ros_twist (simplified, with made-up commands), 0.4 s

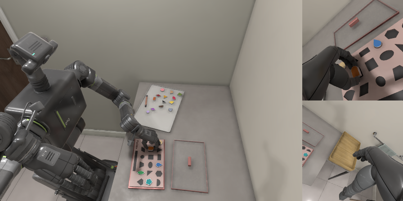R 313 -340 498, 0 0 -100, 100 0 0, 96, tips 15 -12 123, 21 106 124, 4 106 125, -13 107 122, -28 104 102. L 431 63 39, 0 0 -100, -99 -15 0, 26, tips 14 -24 125, 24 -65 125, 6 -66 126, -11 -42 56, -22 -42 51. Base. Camera 590 -538 1019, -17 70 -70, 98 19 -4

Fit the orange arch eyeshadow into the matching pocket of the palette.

right_twist: {linear: {x: 0.000, y: 0.000, z: 0.000}, angular: {x: 0.00, y: 0.00, z: 0.00}}
right_gripper: {position: 0.096}
right_thumb: {thumb_x: 0.000, thumb_y: 0.000, thumb_z: 0.000}
right_index: {index_x: 0.000, index_y: 0.000, index_z: 0.000}
right_middle: {middle_x: 0.000, middle_y: 0.000, middle_z: 0.000}
right_ring: {ring_x: 0.000, ring_y: 0.000, ring_z: 0.000}
right_little: {little_x: 0.000, little_y: 0.000, little_z: 0.000}
left_twist: {linear: {x: 0.002, y: 0.002, z: -0.016}, angular: {x: 0.00, y: 0.00, z: 0.03}}
left_gripper: {position: 0.011}
left_thumb: {thumb_x: -0.001, thumb_y: 0.012, thumb_z: 0.002}
left_index: {index_x: 0.003, index_y: -0.006, index_z: 0.001}
left_middle: {middle_x: 0.000, middle_y: -0.006, middle_z: 0.004}
left_ring: {ring_x: 0.000, ring_y: 0.000, ring_z: 0.000}
left_little: {little_x: 0.000, little_y: 0.000, little_z: 0.000}
cmd_vel: {linear: {x: 0.000, y: 0.000}, angular: {z: 0.000}}
